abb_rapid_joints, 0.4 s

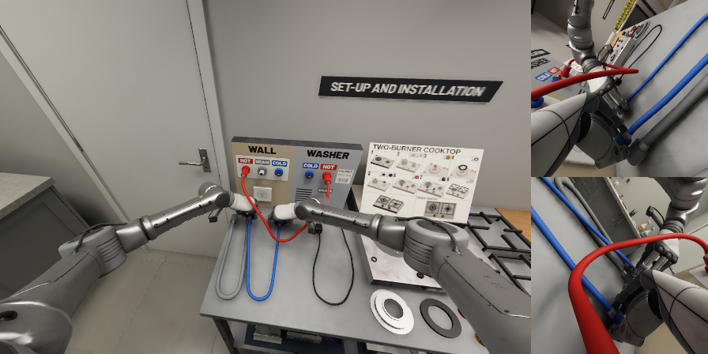R joints 60 25 -79 71 90 -25 -57, 707 32 879, 35 13 -93, -7 99 12, 23, tips 15 27 135, 25 67 135, 7 66 136, -11 44 71. L joints 40 41 -49 88 77 -42 -57, 697 156 917, 36 -8 -93, -9 99 -12, 19, tips 15 -30 135, 25 -65 136, 7 -65 135, -11 -47 60. Torso joints 879. Base. Camera 141 13 1590, 77 11 -62, 14 -99 0
T_ROB_R: MoveAbsJ [60.0,25.5,-79.4,71.0,90.4,-24.7,-56.9], vmax, fine, tool0;
T_ROB_R: g_MoveTo 23.5;
T_ROB_R: Set_thumb [14.6,26.8,134.6];
T_ROB_R: Set_index [25.3,67.0,135.5];
T_ROB_R: Set_middle [6.8,65.9,135.7];
T_ROB_R: Set_ring [-10.8,43.7,71.4];
T_ROB_L: MoveAbsJ [39.6,41.5,-49.5,88.1,77.4,-42.0,-56.9], vmax, fine, tool0;
T_ROB_L: g_MoveTo 19.2;
T_ROB_L: Set_thumb [15.1,-29.7,134.5];
T_ROB_L: Set_index [25.2,-64.7,136.1];
T_ROB_L: Set_middle [6.9,-65.4,135.2];
T_ROB_L: Set_ring [-10.8,-47.0,59.9];
Set_torso [879.4];
Set_base [0.0,0.0,0.0];

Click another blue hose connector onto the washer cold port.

T_ROB_R: MoveAbsJ [60.0,25.6,-79.2,71.2,90.6,-24.8,-57.0], vmax, fine, tool0;
T_ROB_R: g_MoveTo 5.3;
T_ROB_R: Set_thumb [17.6,55.6,125.9];
T_ROB_R: Set_index [23.6,55.0,131.9];
T_ROB_R: Set_middle [5.8,53.4,130.4];
T_ROB_R: Set_ring [-10.8,43.7,68.4];
T_ROB_L: MoveAbsJ [39.4,42.2,-49.1,88.3,78.3,-42.1,-57.7], vmax, fine, tool0;
T_ROB_L: g_MoveTo 4.3;
T_ROB_L: Set_thumb [16.1,-59.7,123.5];
T_ROB_L: Set_index [22.6,-48.0,128.9];
T_ROB_L: Set_middle [6.0,-52.3,129.1];
T_ROB_L: Set_ring [-10.8,-46.4,60.3];
Set_base [0.2,0.0,0.0];
